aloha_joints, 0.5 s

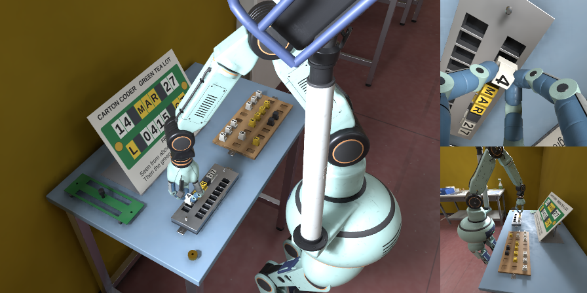R joints -47 24 119 -10 33 43, 275 307 65, 0 0 -100, 98 21 0, 11, tips 0 -26 147, 6 4 146, -6 4 146. Torso joints 283. Base. Camera -329 809 1049, 48 -52 -71, -74 -68 0
[-0.813, 0.412, 2.080, -0.181, 0.572, 0.752, 0.07, 0.000, -0.026, 0.147, 0.006, 0.004, 0.146, -0.006, 0.004, 0.146, 0.283, 0.000, 0.000, 0.000]

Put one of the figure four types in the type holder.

[-0.810, 0.429, 2.084, -0.183, 0.547, 0.752, 0.00, 0.000, -0.014, 0.142, -0.004, -0.005, 0.139, 0.002, -0.004, 0.139, 0.283, 0.000, 0.000, 0.000]
